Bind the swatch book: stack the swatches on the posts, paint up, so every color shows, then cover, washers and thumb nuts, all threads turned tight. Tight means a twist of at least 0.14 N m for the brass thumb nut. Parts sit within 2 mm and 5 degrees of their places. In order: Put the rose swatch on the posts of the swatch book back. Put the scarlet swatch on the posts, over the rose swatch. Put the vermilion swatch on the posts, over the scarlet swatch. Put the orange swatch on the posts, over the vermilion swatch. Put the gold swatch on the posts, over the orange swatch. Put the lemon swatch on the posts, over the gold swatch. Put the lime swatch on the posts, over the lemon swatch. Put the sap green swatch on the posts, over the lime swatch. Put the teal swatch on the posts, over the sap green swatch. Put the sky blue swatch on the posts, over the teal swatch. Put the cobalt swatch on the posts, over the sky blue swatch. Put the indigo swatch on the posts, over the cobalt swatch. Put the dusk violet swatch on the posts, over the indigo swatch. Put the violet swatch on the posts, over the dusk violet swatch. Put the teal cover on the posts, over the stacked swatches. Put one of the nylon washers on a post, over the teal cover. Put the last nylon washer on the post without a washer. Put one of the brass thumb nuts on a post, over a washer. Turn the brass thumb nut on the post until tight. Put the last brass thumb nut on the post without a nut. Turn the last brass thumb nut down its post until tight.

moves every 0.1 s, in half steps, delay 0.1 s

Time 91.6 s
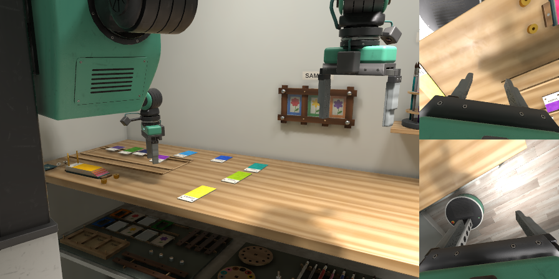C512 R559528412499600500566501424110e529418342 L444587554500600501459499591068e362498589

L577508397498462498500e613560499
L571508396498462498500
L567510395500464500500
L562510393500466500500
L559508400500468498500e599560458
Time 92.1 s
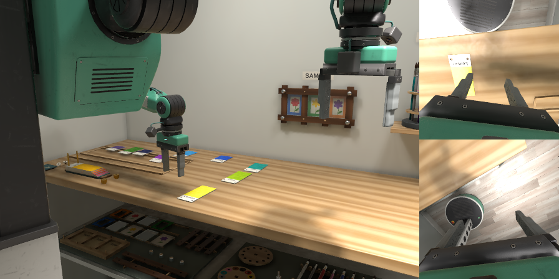C512 R559528412499600500566501424110e529418342 L465589525499600500430499572068e393516586

L547506422500474498500e579544463
L530504447500482500500
L514500474500490500500
hold
hold
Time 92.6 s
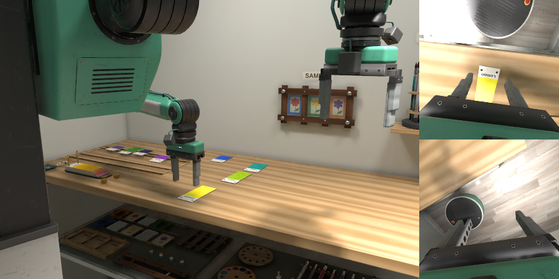C512 R559528412499600500566501424110e529418342 L474591509499600501418499558068e411528577

hold
hold
hold
hold
L496500501
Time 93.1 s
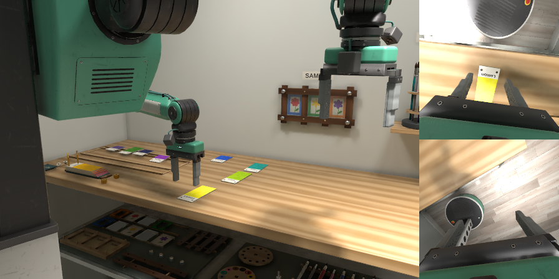C512 R559528412499600500566501424110e529418342 L474591510500600501419499558068e411528577

hold
hold
L496498501
hold
L498510500
L498530502
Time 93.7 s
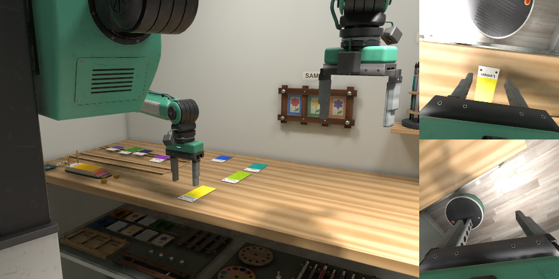C512 R559528412499600500566501424110e529418342 L474591510500600501419499558068e411528577

L498548502
L498556502
L498548500
L498532500
L498514500500500498500
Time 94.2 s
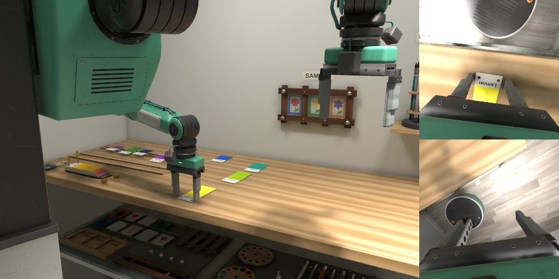C512 R559528412499600500566501424110e529418342 L474603510499600501419499558068e409532575

L496504501
hold
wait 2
L498500500500500500483
hold
hold
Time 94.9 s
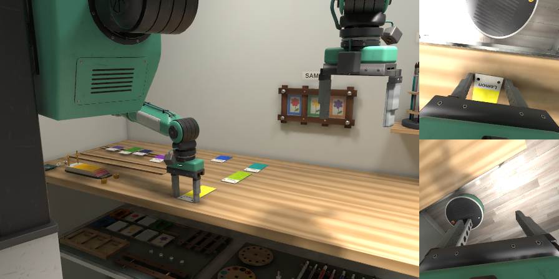C512 R559528412499600500566501424110e529418342 L474605510500600500419500558068e408533574

hold
L498484500e505488507
L496456503
L483438523500508500490
L462436558500520500500
